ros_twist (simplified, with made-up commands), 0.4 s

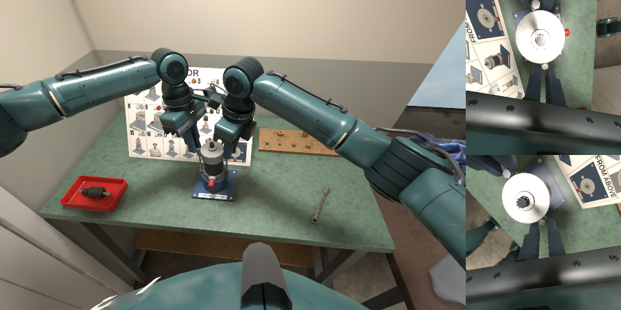R 503 58 1005, 5 14 -99, 93 -38 0, 14. L 513 154 1006, -6 -13 -99, -93 37 1, 9. Base. Head 6 46. Camera 110 8 1399, 69 7 -72, 11 -99 0

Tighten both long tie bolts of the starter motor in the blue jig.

right_twist: {linear: {x: 0.016, y: 0.000, z: 0.000}, angular: {x: 0.02, y: -0.01, z: 1.55}}
right_gripper: {position: 0.024}
left_twist: {linear: {x: -0.016, y: 0.002, z: -0.002}, angular: {x: 0.00, y: 0.00, z: 1.56}}
left_gripper: {position: 0.024}
cmd_vel: {linear: {x: 0.000, y: 0.000}, angular: {z: 0.000}}
head: {pan: 0.00, tilt: 0.00}
